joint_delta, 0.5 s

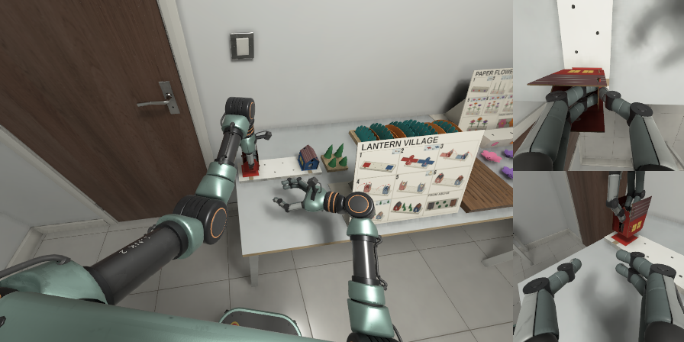R joints 2 -2 105 59 -78 25, 507 -29 103, 35 85 -39, 92 -38 0, 50, tips 0 -34 146, 12 33 146, -12 33 147. L joints 45 -14 65 -5 -106 21, 634 93 103, 7 -11 -99, -97 -22 -5, 0, tips 0 7 144, 12 -6 146, -12 -6 146. Torso joints 700. Base. Camera 131 10 657, 64 8 -77, 13 -99 0

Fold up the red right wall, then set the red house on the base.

R500500500500500500499t500500500i500500500m500500500 L511511438519526511501t500487493i500511495m500508496 B500500500
